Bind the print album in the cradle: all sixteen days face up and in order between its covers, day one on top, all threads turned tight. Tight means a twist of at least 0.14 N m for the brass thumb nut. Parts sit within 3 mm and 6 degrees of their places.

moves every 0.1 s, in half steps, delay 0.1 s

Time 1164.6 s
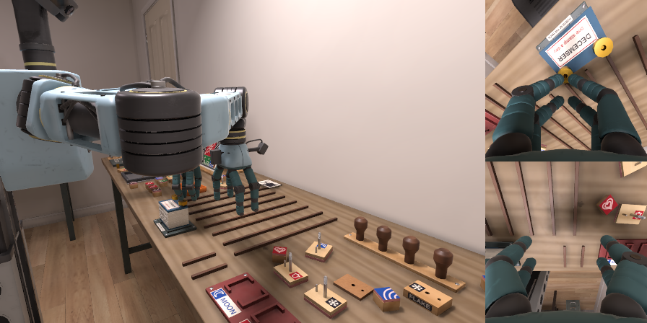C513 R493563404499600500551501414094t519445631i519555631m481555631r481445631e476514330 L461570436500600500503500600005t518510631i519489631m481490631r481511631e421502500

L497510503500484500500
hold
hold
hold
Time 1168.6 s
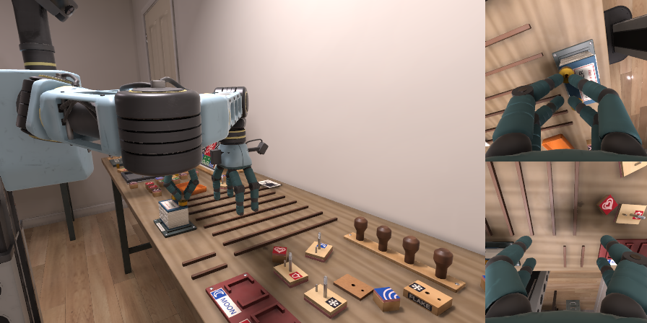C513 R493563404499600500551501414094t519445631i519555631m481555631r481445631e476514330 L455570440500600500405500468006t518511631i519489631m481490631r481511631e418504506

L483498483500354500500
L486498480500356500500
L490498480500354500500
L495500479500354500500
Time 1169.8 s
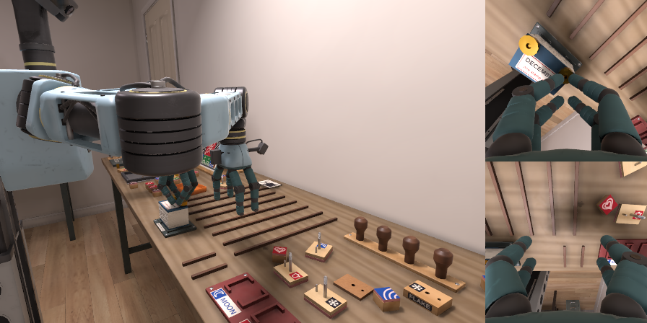C513 R493563404499600500551500414094t519445631i519555631m481555631r481445631e476514330 L455570432500600500598500480005t518511631i519489631m481490631r481511631e421502499

L518500508501356498500
L515500512501356498500
L513498517501354498500
L511498518500354500500
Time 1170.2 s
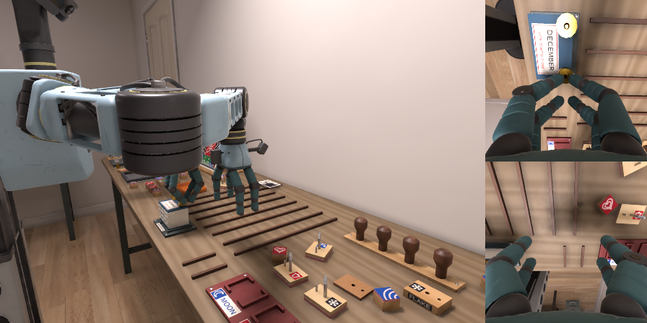C513 R493563404499600500551501414094t519445631i519555631m481555631r481445631e476514330 L459570433500600500578500562005t518511631i519489631m481490631r481511631e422500498

L505498521500354500500
L501500522500364500500
L499506516500404500500
L497512509498450499500
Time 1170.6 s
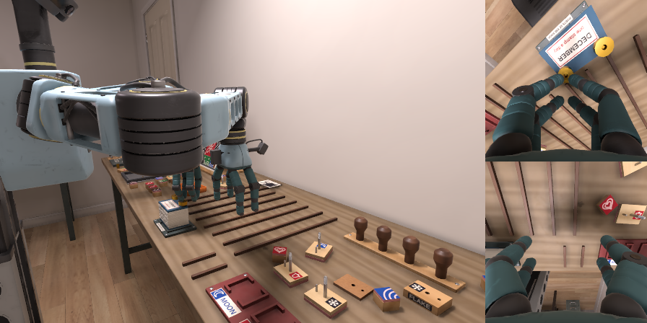C513 R493563404499600500551501414094t519445631i519555631m481555631r481445631e476514330 L461570436500600500503500600005t518511631i519489631m481490631r481511631e421499499

L497512503
hold
hold
L498508493503550499500
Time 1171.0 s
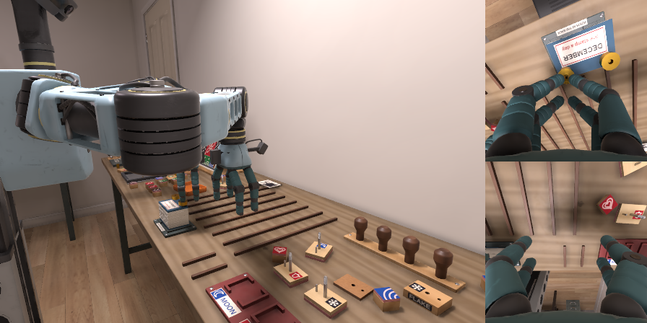C513 R493563404499600500551500414094t519445631i519555631m481555631r481445631e476513330 L461571437500600500481500598005t518511631i519490631m481490631r481511631e421499500

L496506486503600499500
L492506480501636498500t500499500i500499501
L488506481500648500500
L483506483501650498500t500498500
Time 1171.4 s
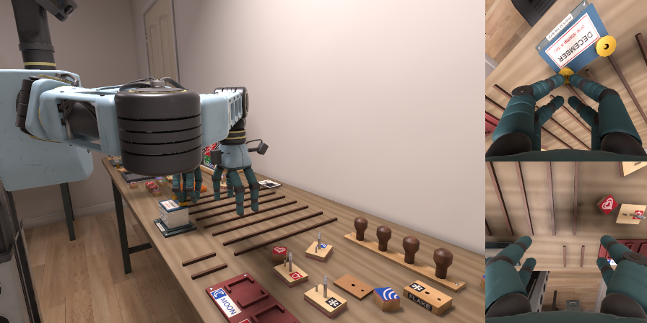C513 R493564404499600500551501414094t519445631i519555631m481555631r481445631e476514330 L461571435500600500525500597005t518511631i519490630m481490631r481511631e421500499

L479506486501650498500
L477506492501650498500
L476506496500650500500i500498502
L474506502500650500500
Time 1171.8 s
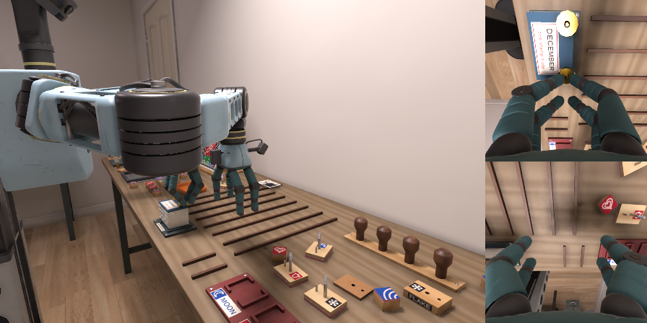C513 R493563404499600500551501414094t519445631i519555631m481555631r481445631e476514330 L458571432500600500591500542005t518511631i519490630m481490631r481511631e422501498

L475506506500650500500
L476506513498650499500
L480506516498652499500
L483506519498650499500
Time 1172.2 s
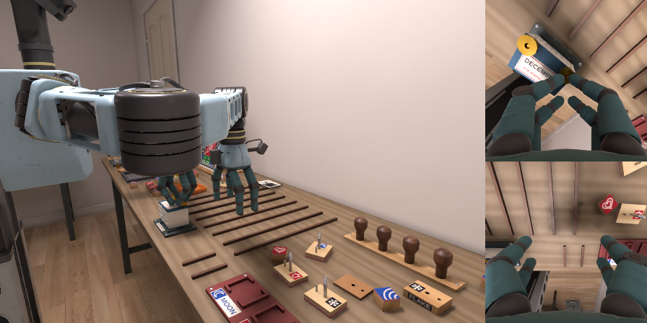C513 R493563404499600500551501414094t519445631i519555631m481555631r481445631e476514330 L454571432500600500590500457005t518511632i519490631m481490631r481511631e421502500

L486506523500650500500
L491506525500650500500t501497499i500497502
L496506524500650500500
L500506523500650500500
